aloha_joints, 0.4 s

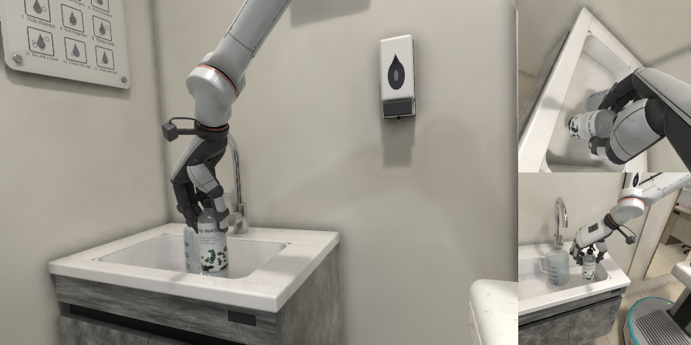R joints 16 20 107 -38 29 13, 637 -219 205, -18 -21 -96, 95 -30 -11, 49, tips 22 32 176, 30 103 178, 5 101 178, -18 95 173, -39 99 155. Torso joints 458. Camera 225 355 350, 45 -89 -6, -89 -45 -6
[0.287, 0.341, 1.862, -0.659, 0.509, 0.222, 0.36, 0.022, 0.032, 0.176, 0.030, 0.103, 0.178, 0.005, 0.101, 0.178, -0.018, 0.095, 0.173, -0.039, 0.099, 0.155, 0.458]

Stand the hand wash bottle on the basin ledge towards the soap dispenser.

[0.243, 0.264, 1.897, -0.873, 0.745, 0.542, 0.25, 0.023, 0.053, 0.171, 0.030, 0.088, 0.175, 0.006, 0.094, 0.176, -0.018, 0.095, 0.173, -0.039, 0.098, 0.155, 0.458]
